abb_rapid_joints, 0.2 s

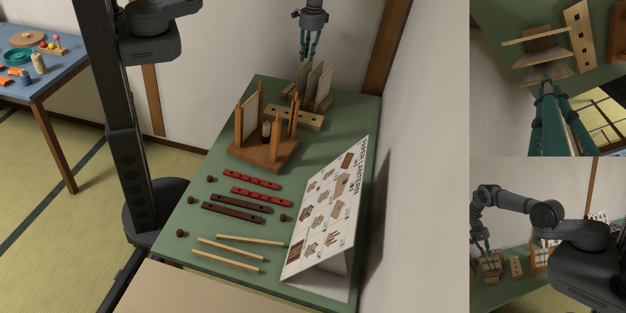R joints -22 19 70 55 -17 64 4, 697 88 213, 0 0 -100, -31 -95 0, 26. Torso joints 914. Base. Camera 46 -1245 999, 18 70 -69, 97 -24 0
MoveAbsJ [-22.3,19.2,70.5,54.9,-17.1,64.0,3.8], vmax, fine, tool0;
g_MoveTo 26.1;
Set_torso [914.4];
Set_base [0.0,0.0,0.0];

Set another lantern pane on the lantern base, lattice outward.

MoveAbsJ [-21.8,18.5,73.9,52.8,-16.6,62.4,4.9], vmax, fine, tool0;
